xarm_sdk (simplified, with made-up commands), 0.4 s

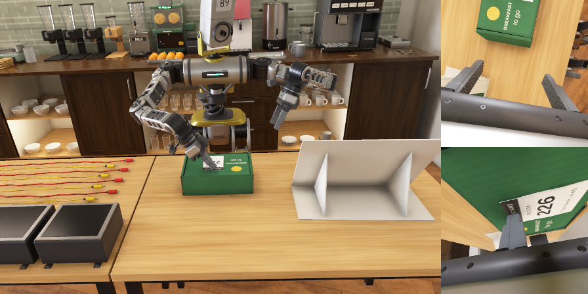R 557 -11 99, 1 58 -81, -100 1 0, 0. L 450 228 210, 19 -42 -89, -98 1 -21, 100. Base. Camera 1588 48 702, -89 -2 -46, -1 100 -4
right.set_servo_cartesian([556.7, -10.6, 98.8, -179.8, 35.4, -90.6])
right.set_gripper_position(0)
left.set_servo_cartesian([450.3, 227.9, 209.7, -166.6, -24.3, -96.2])
left.set_gripper_position(773)
base.move(0.0, 0.0, 0.0)

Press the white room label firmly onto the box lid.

right.set_servo_cartesian([554.7, -10.4, 102.9, -179.7, 33.9, -90.5])
left.set_servo_cartesian([451.1, 228.0, 209.2, -166.7, -24.3, -96.2])
base.move(0.0, 0.1, 0.0)
